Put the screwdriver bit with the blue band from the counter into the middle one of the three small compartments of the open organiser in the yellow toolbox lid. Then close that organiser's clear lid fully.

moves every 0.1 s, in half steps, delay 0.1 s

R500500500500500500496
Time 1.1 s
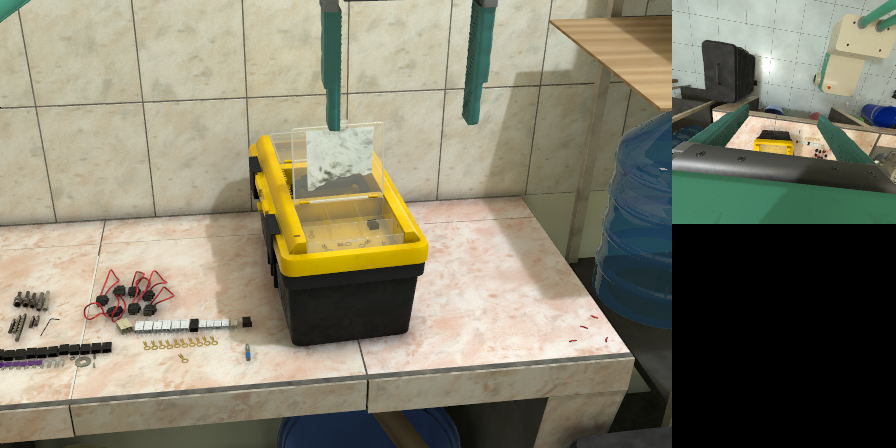C530 R517583447500600500401500487128e441535503

R495508508
R489524516502502499492
R479544531
R471560541502504499491
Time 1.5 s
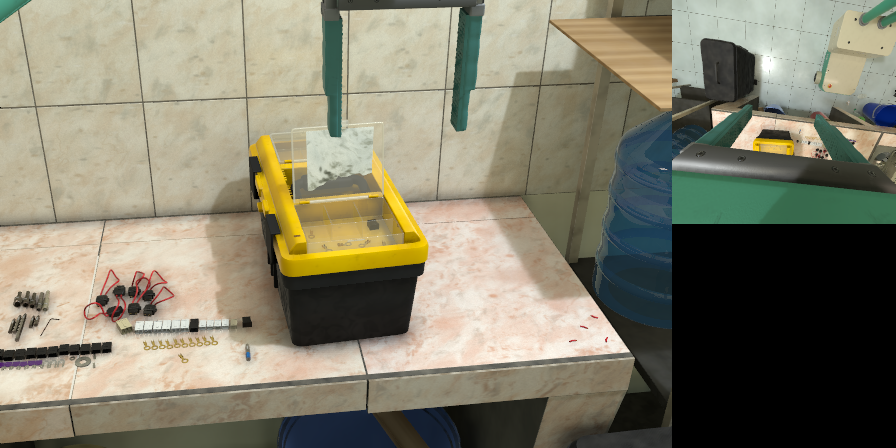C530 R515586449500600501401501488116e440536505

R464574552503504498500
R463582555503504498491
R461584559503506498500
R462582556503506498491
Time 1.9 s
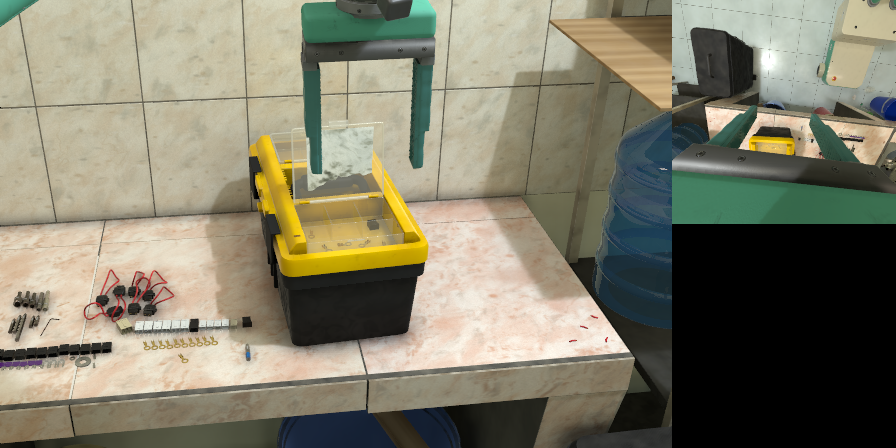C530 R508603461502600503400502491098e431544515

R460582557503504498500
R461584559503504498491
R461584559503506498500
R462582556503506498491
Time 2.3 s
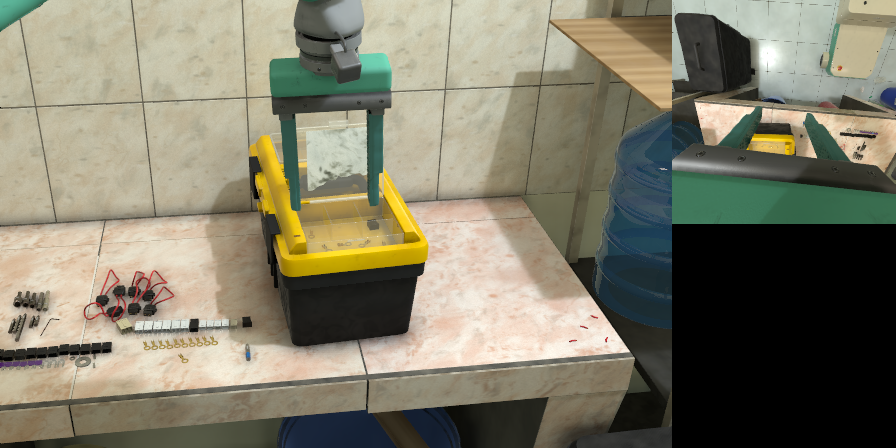C530 R499621473504600506400504495080e419554525

R460582557503504498500
R461584559503504498491
R461584559503504498500
R462584556503506498491e443552521
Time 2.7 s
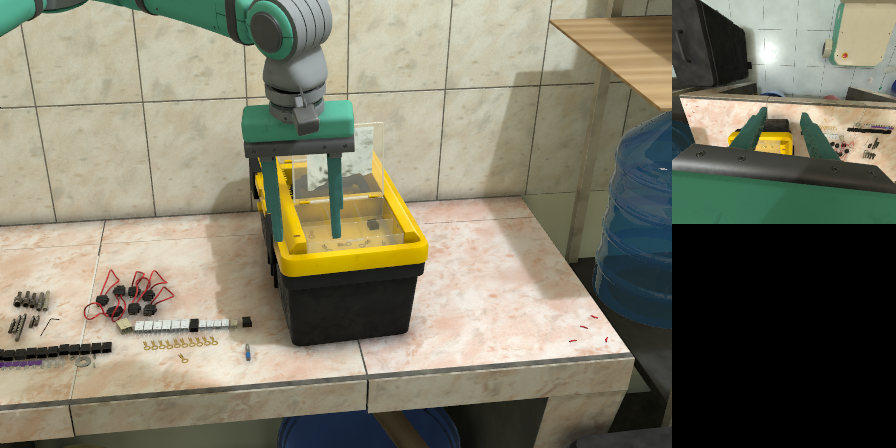C530 R491640486506600508400506499062e406564532

R462582556505506497500e442550519
R461582559505504497491e441546515
R461582559503504498500e442544512
R462584556503506498491e442544509
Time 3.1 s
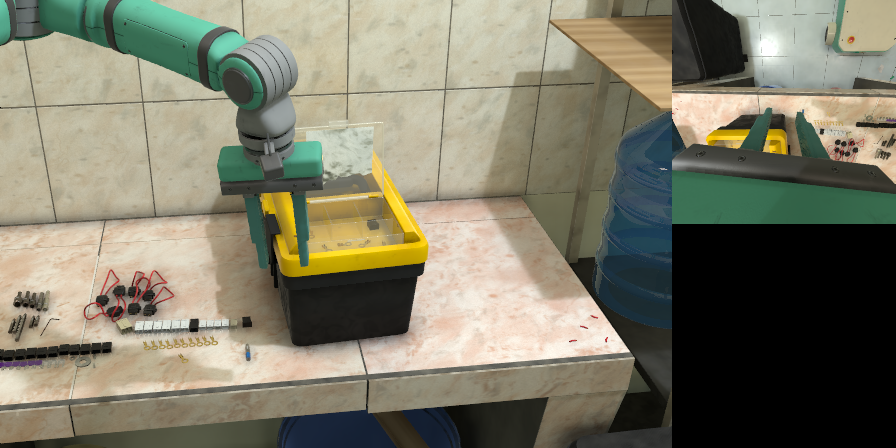C530 R481660500508599511400508503044e390577537

R462584556505506497500e443544507
R462584556505504497489
R462584556505504497500
R465586554505506497500
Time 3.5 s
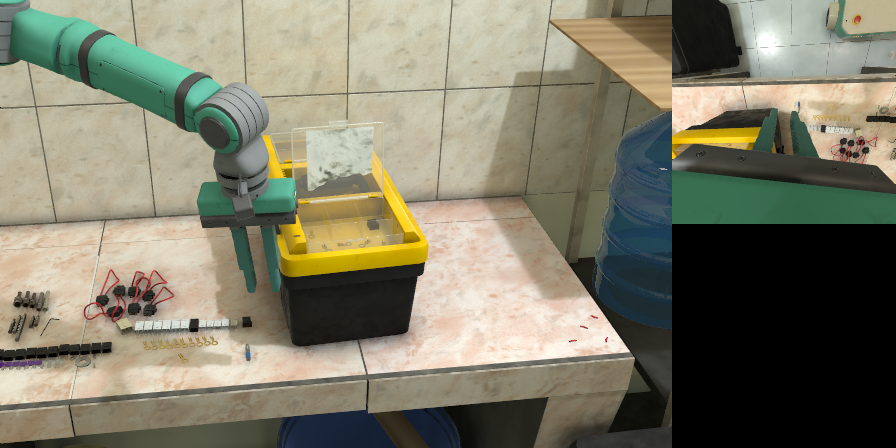C530 R474676510510599513401510507024e381584538

R468584548
R473578540
R481564526
R489544516
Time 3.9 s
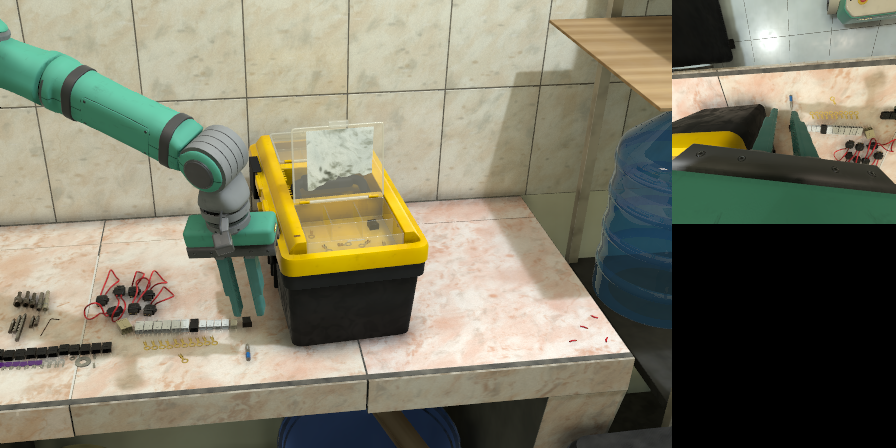C530 R467695520512598514401510510024e371595537

R494524506
R499510503
R500502500
hold
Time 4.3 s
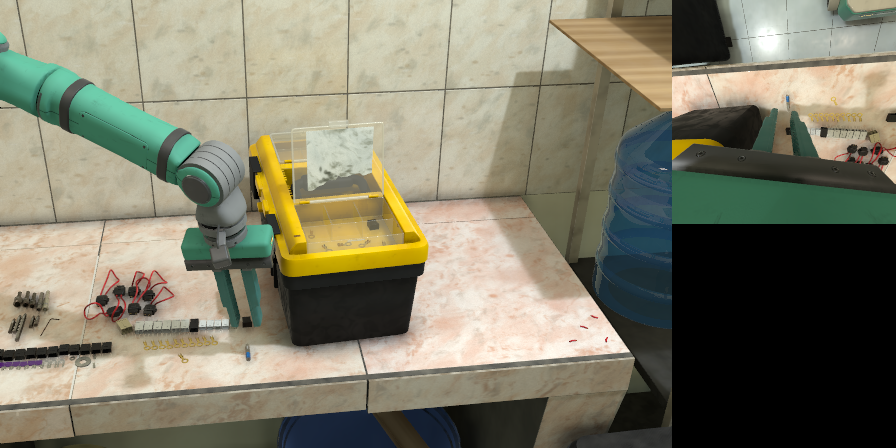C530 R467699521512598514401510509024e370597537

R500498500
hold
hold
R500498500
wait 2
R501500502
R500508500497494499500
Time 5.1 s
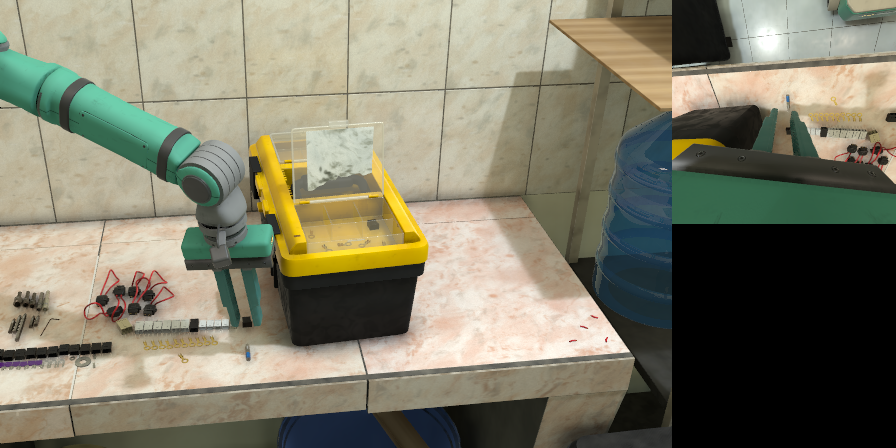C530 R467699521512598514401510509024e370596537

R499516498493488500500
R497526499487480498500
R499532498485476498500
R499534498485476498500
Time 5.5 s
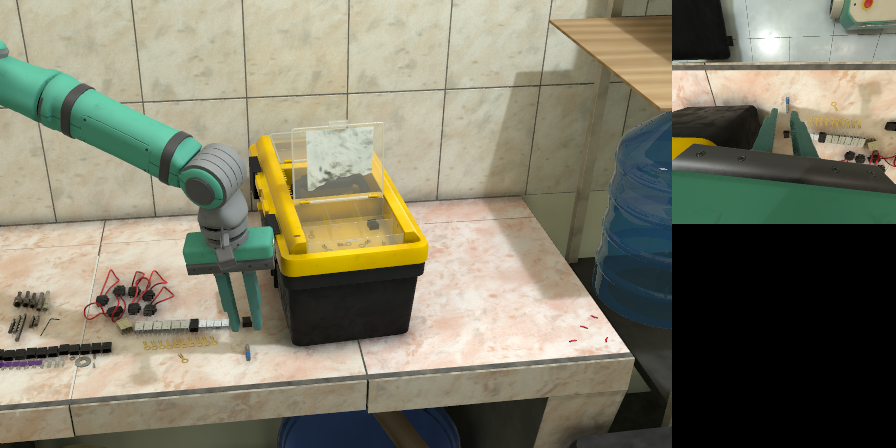C530 R466702521511599510401511500024e369600536

R499530498487478498500e489538490
R498528501491484501500e492532491
R498528501496492500500
R500528500
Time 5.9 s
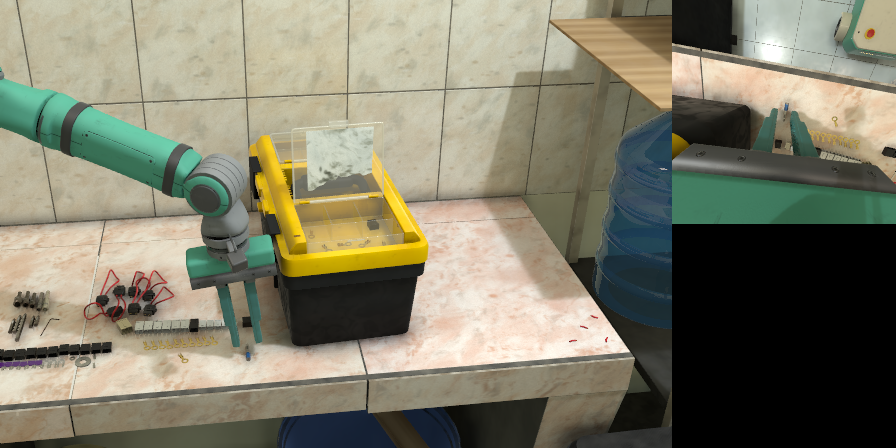C530 R466709521511599503402511484024e367608534

R499526498
R500516500
hold
hold
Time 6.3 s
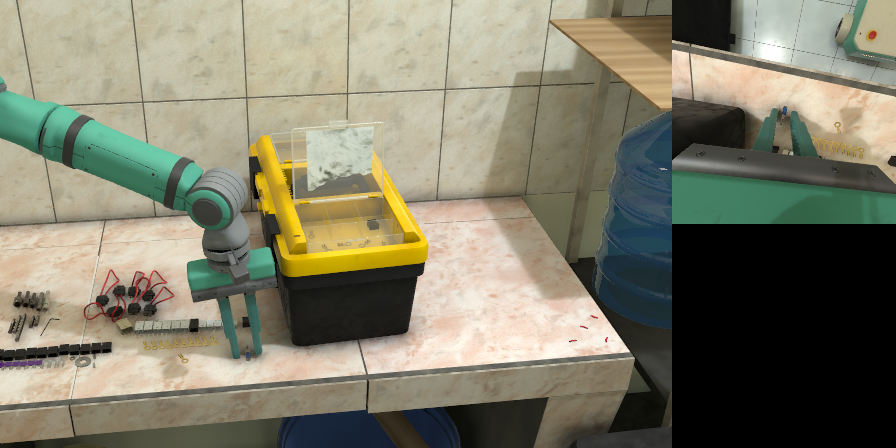C530 R466714521511599502402511482024e368611533

R500500500500500500476
hold
hold
hold
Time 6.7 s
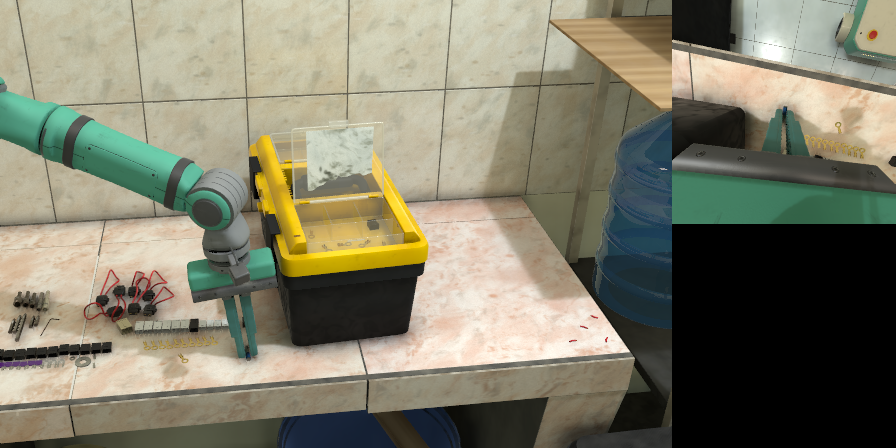C530 R466714521511599502402511482006e368611533

hold
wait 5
R500480500
R500456500
R498428501
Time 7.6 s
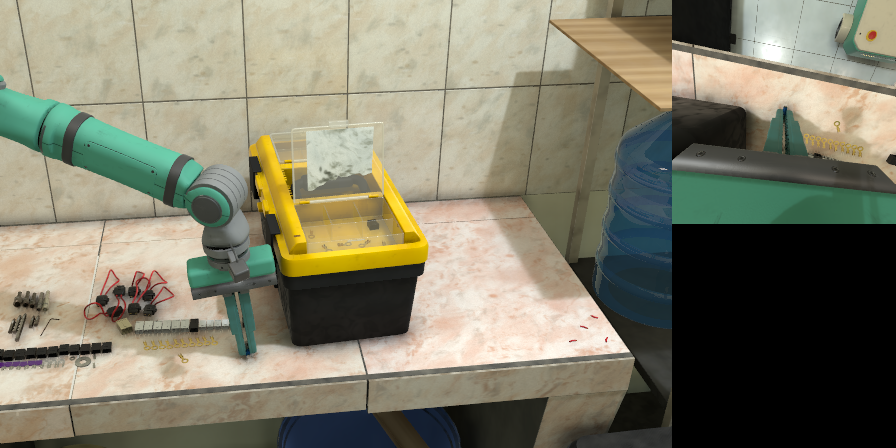C530 R466711521511599502402511482005e368610533

R500410500
R500400500501500502500
R498396501501500506500
R498394501501498506500e507436512
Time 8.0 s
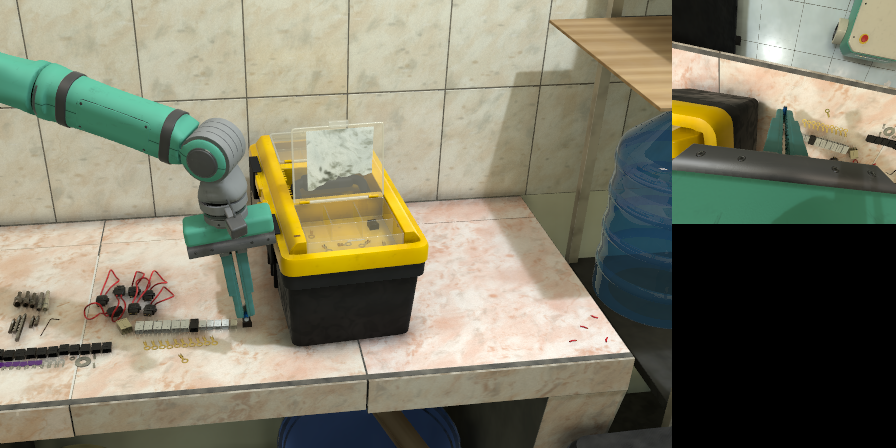C530 R466691521510599503402511482005e366599536

R501394502501498506500e510436508
R510396508504500507500e520434506
R524402516504500507500
R546416528502498508500
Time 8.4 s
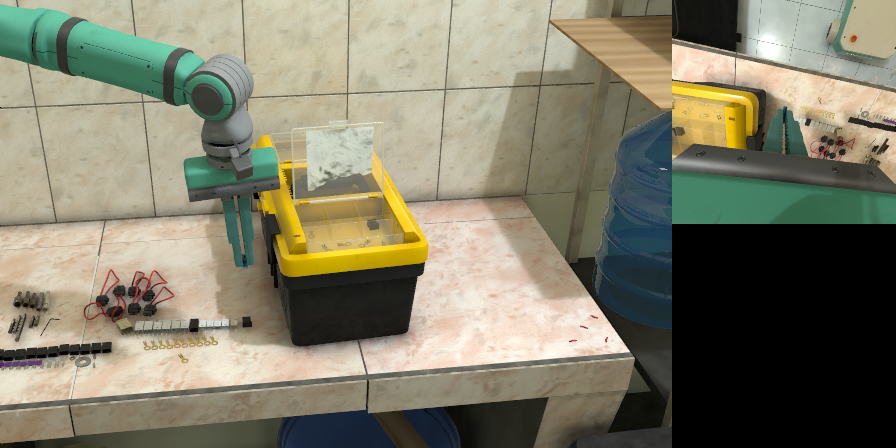C530 R467669522506600506402507482005e368584538

R564434540504498507500
R579456548503500505500
R586474553504500502500
R590490555504498502500
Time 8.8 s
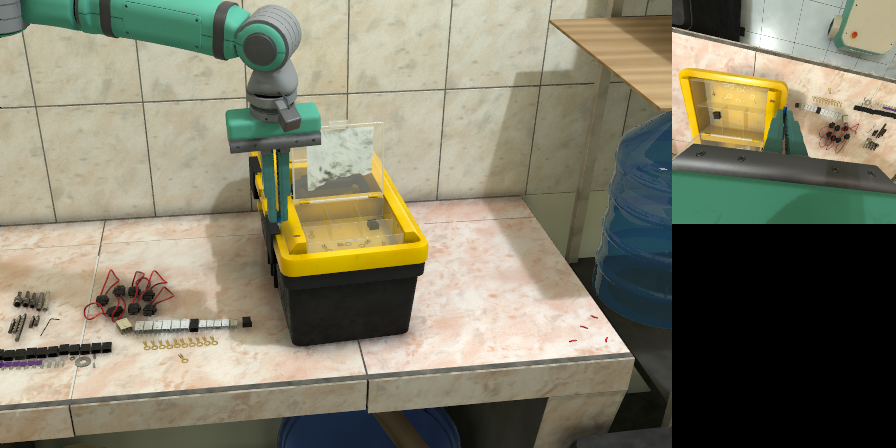C530 R482656531501600507402502481005e383574538

R589498553504500502500
R579502548504500502500
R566502542
R547502530504500500500
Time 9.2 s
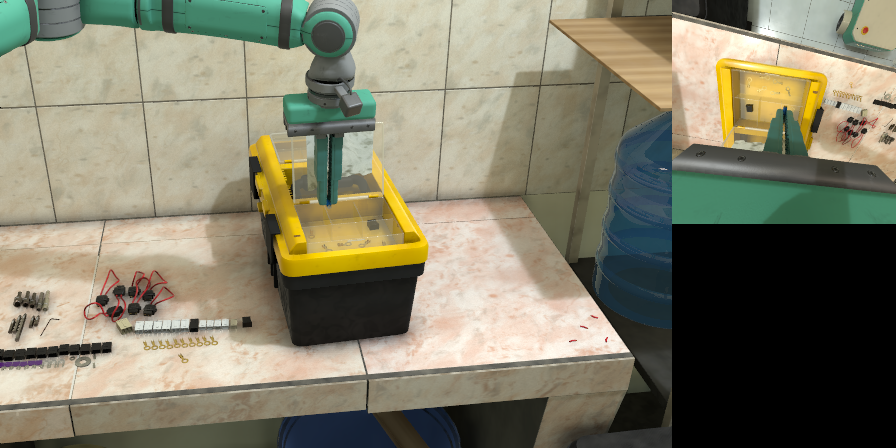C530 R499655542498600509402500480005e402574534

R530504519
hold
R504502502
R502500499500500500500
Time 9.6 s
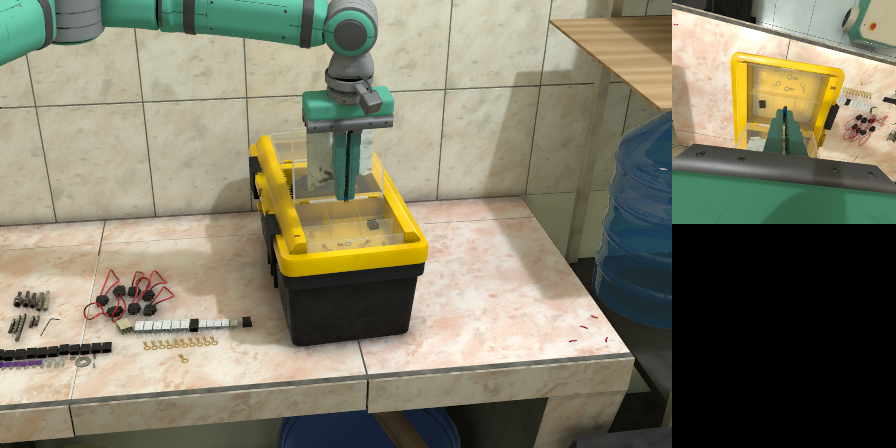C530 R505656546498599510402500480005e409575532

R503500498
R504500495
R500502500
R495516508
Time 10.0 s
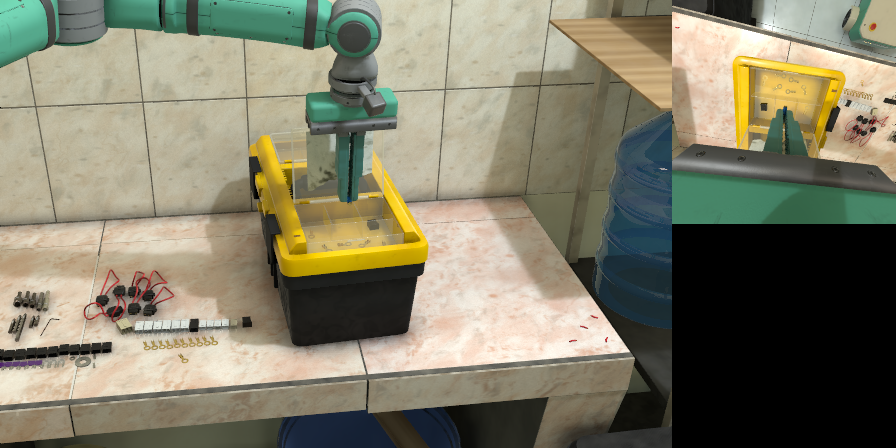C530 R506656544498599510402500481005e411575531

R497534511500500500500
R499546510
R499550505
R499544503
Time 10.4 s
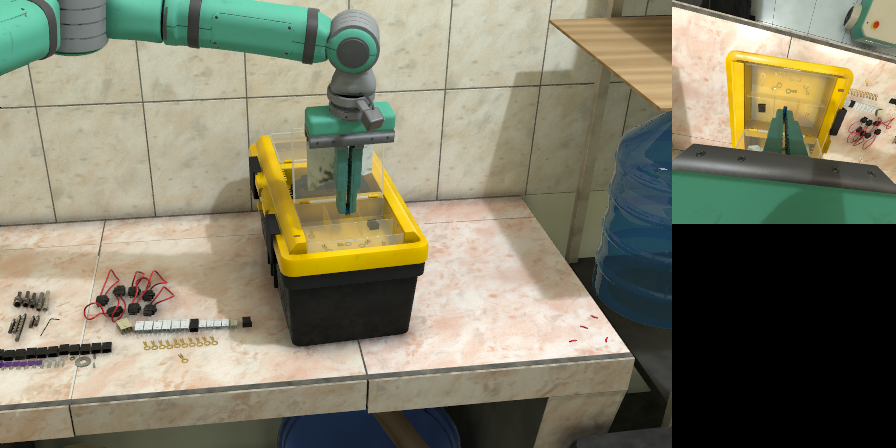C530 R505663547498599510402500480005e411578531

R500536500
R500528500
R500524500500500500510
R500512500500500500507
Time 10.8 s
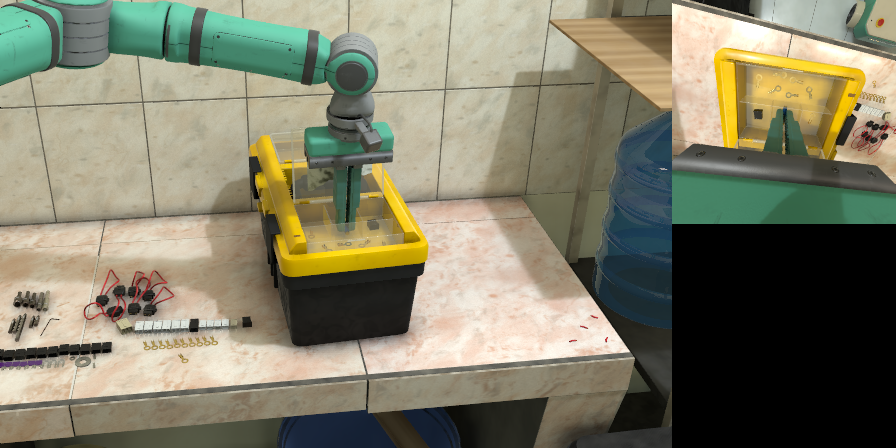C530 R505671547498599510402500481005e411583531

R500504500
hold
hold
hold
R499476498
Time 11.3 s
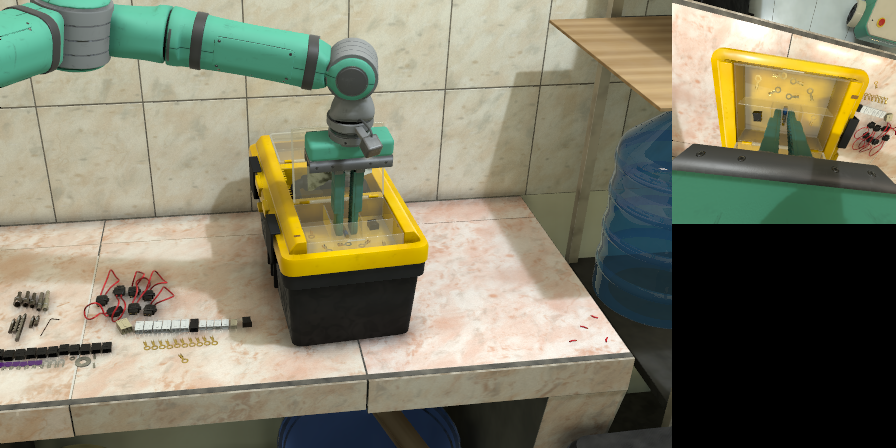C530 R505672547498599510402500481012e412584531

R501452497
R501432497
R501422497
R500406500
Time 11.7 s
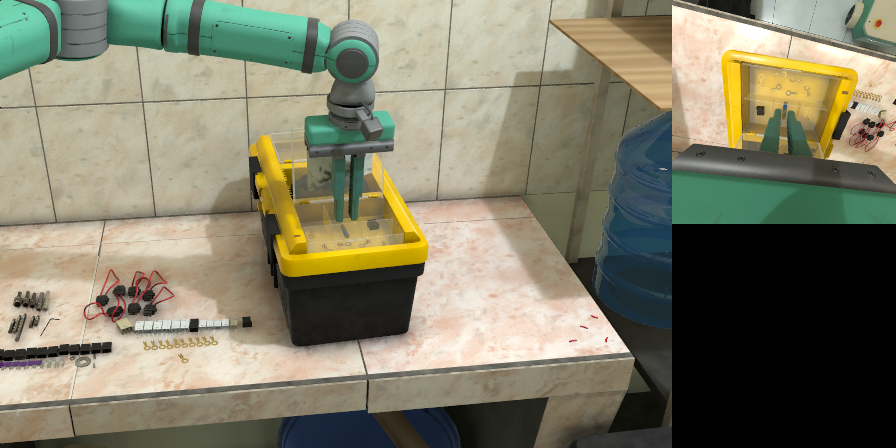C530 R505663546498599510402500481012e411579531

R500396500e497450499
R499390503
R499392505
R495398519
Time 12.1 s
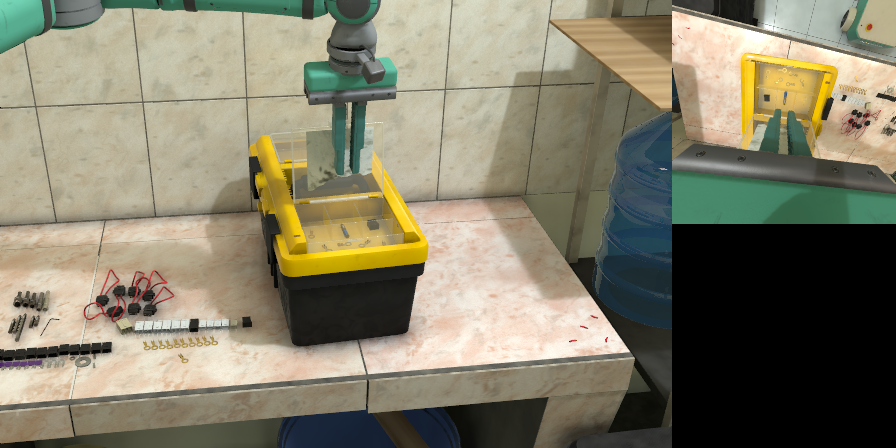C530 R505641546498599510402500481012e410568531

R493410535
R488440561
R484472578
R482498586
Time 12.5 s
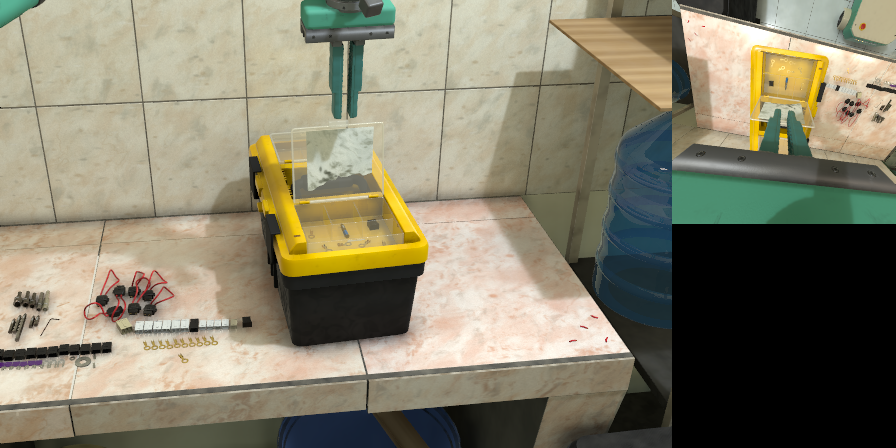C530 R504623554498599510402500481012e410558530

R485514579
R489538558
R494556532
R501564502
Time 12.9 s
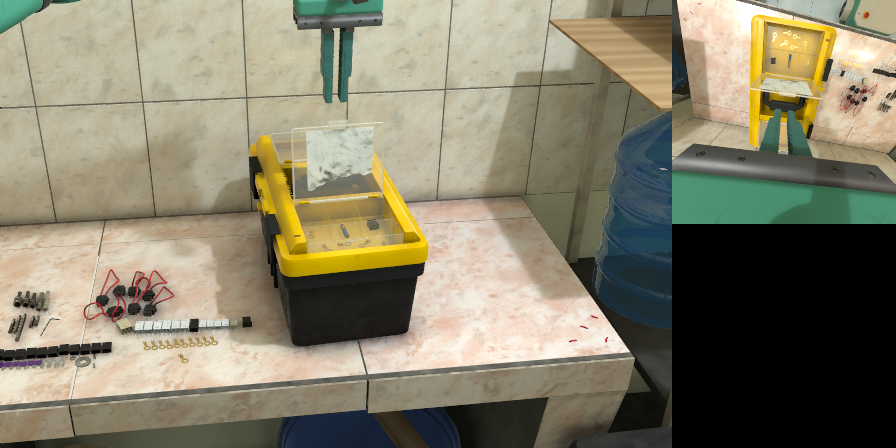C530 R500626570498600510402500481012e411561530

R504558476
R509538457
R511516444
R513506436
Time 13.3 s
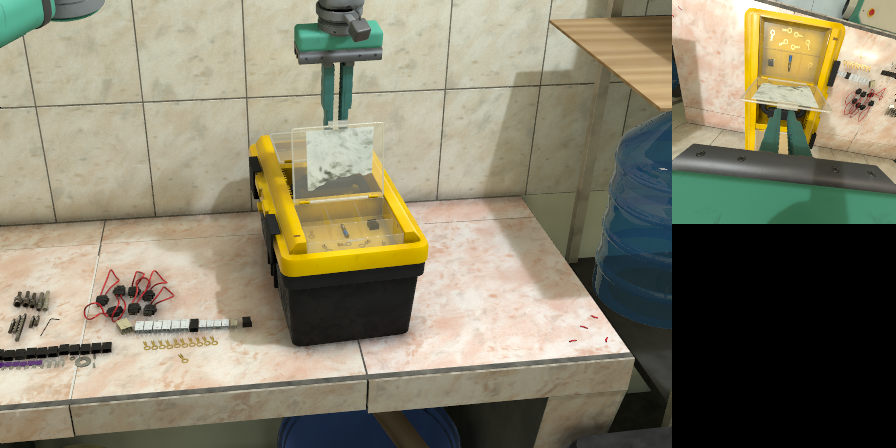C530 R501637567498599510402500480012e410566531

R511506434
R514510431
R514518428
R513532426
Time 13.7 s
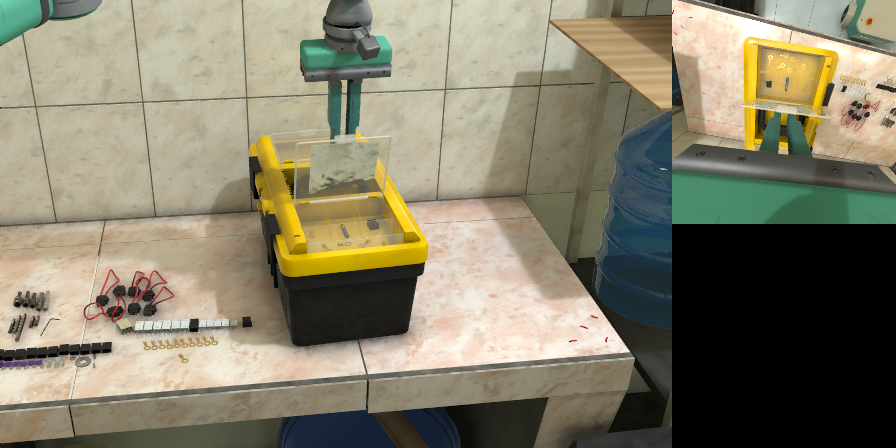C530 R504639552498599511402500481012e409566531

R513542429
R512552439
R510554452e512536497
R507552465
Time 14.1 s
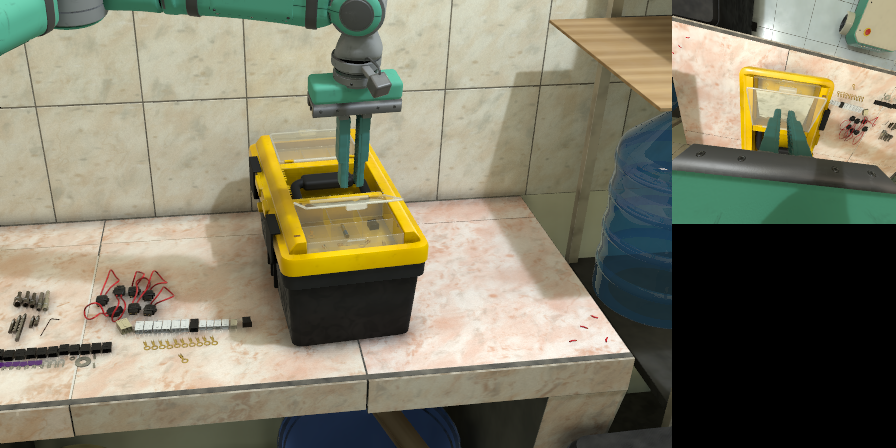C530 R507648537498599511402500481012e412570531

R504546476
R503536489
R501528495
R501524497
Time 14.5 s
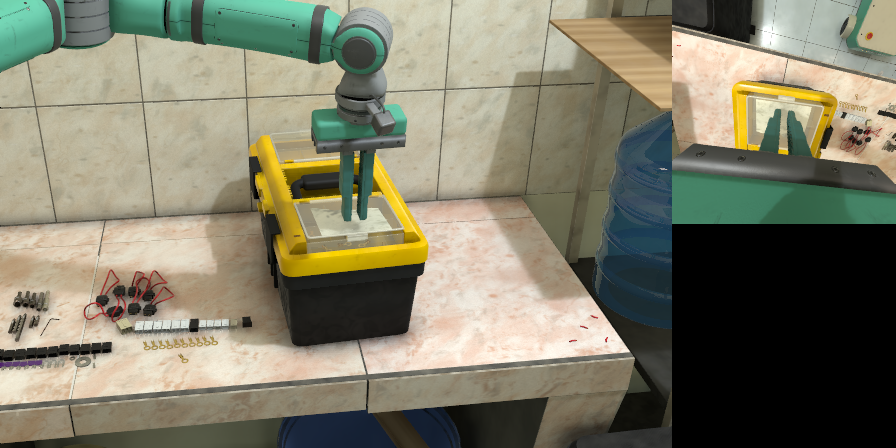C530 R508658532498599510402500481012e413576530

R501522497
R499522498
R501526497
hold
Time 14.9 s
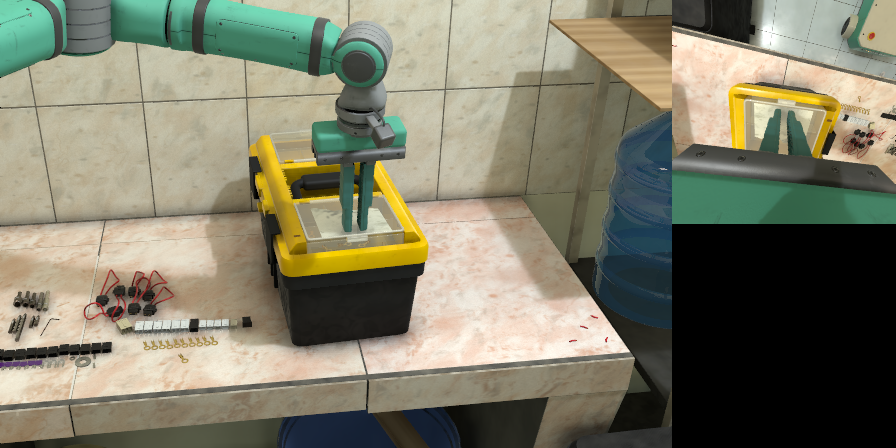C530 R508662532498599510402500481012e414578530

R499506503
hold
hold
R500500500
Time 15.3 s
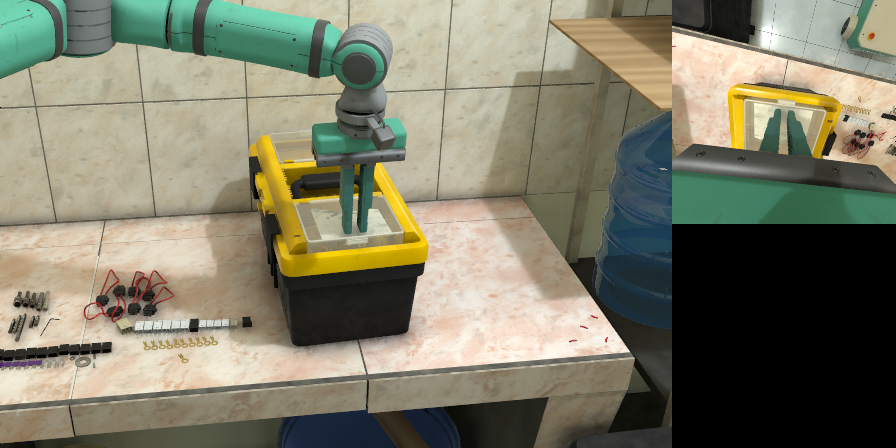C530 R508662532498599510402500481012e414578530

hold
R500492500
R501474497
R500452493500500500540
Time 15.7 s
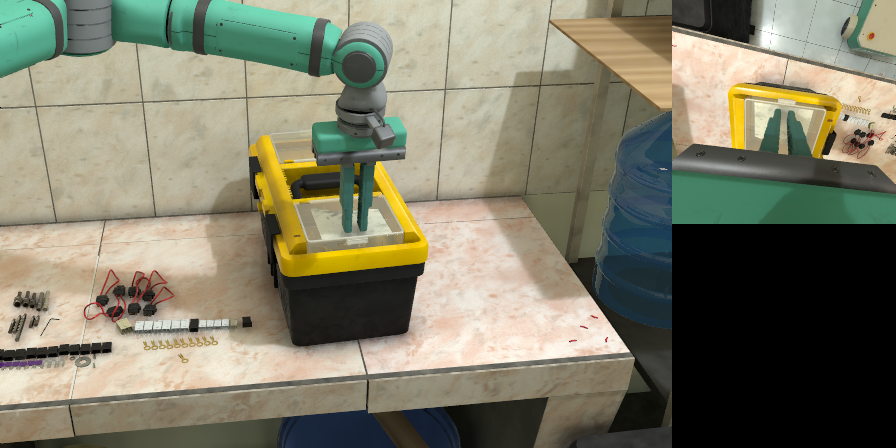C530 R508661532498599510402500480012e414578530

R503432486500500500540
R505420478500500500540
R505424474500500500540
R505436478500500500540
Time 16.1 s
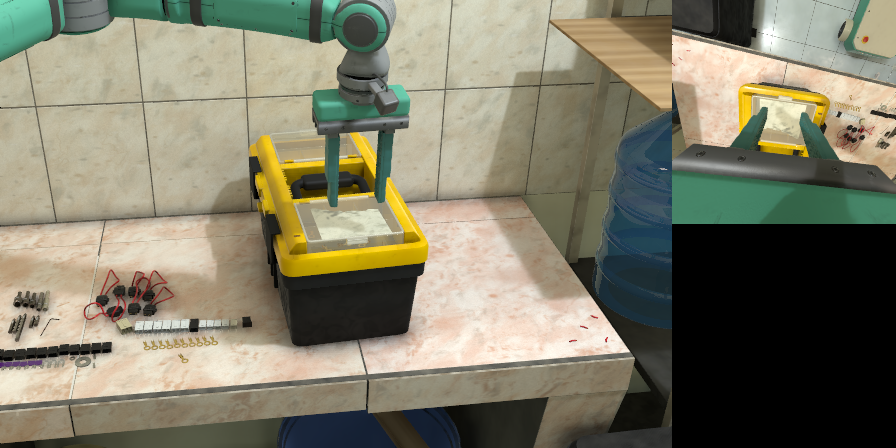C530 R509646528498599510402500480075e414571530

R502454485500500500539
R501472490
hold
R501496497
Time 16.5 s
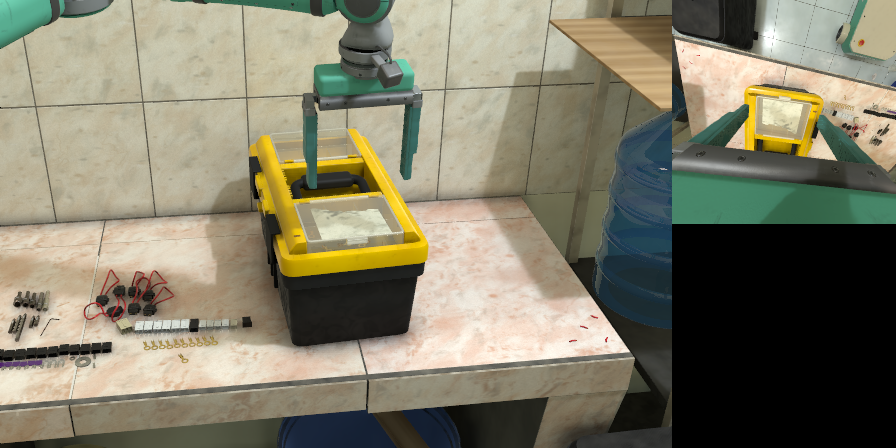C530 R510638525498599510402501481128e414565529

R498500504
hold
R498500504
R499500503
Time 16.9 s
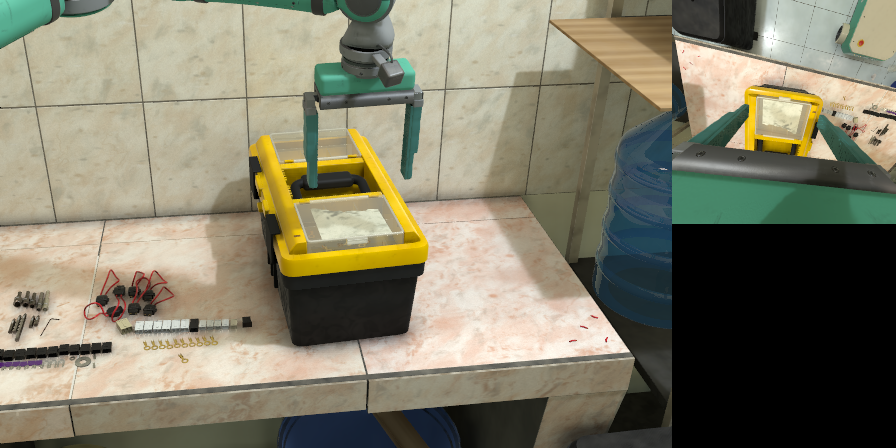C530 R509638525498599510402500480128e414564529

R499500503
hold
hold
hold
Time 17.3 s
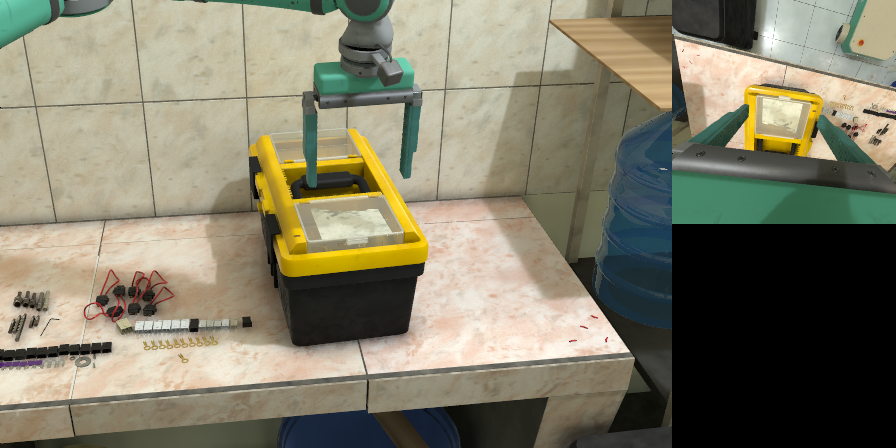C530 R509638525498599510402500480128e414564529

hold
hold
hold
hold
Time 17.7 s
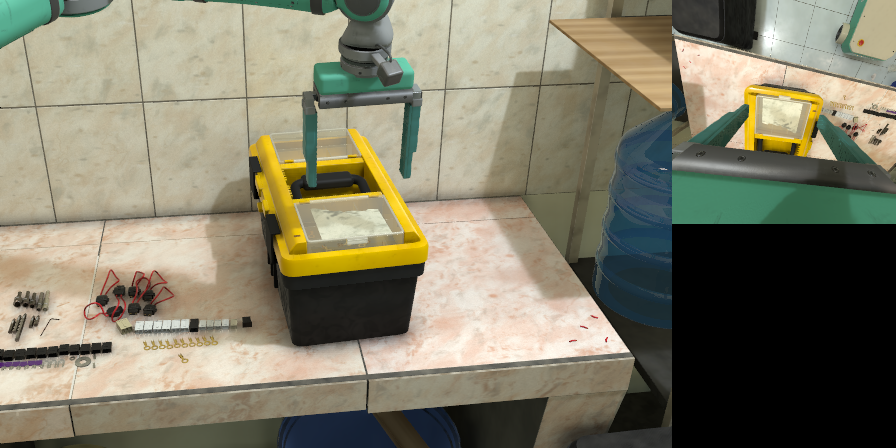C530 R509638526498599510402500480128e414564529

hold
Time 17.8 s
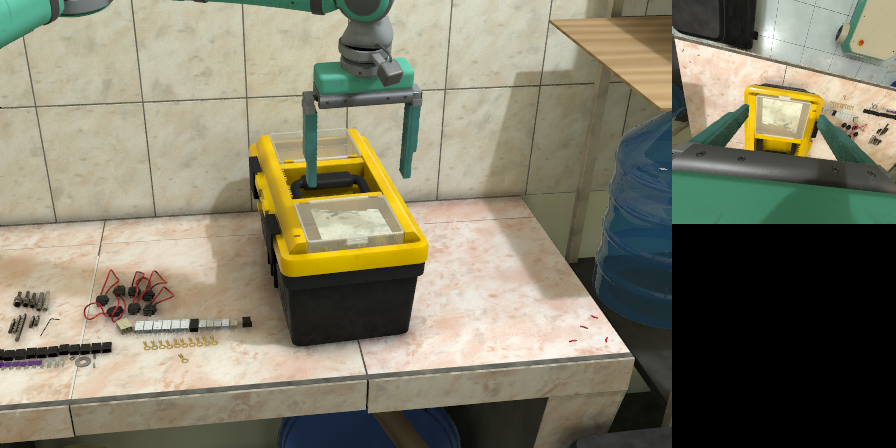C530 R509638526498599510402500480128e414564529

R500500500
hold
hold
hold
hold
hold
R500500500
done
